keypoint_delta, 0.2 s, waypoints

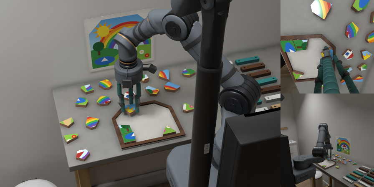R -62 1126 1266, 0 100 0, -83 0 56, 44. Base. Camera 1947, -1 64 77, 100 2 0

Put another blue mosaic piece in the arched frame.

R500504500492500505508500496 B500500500
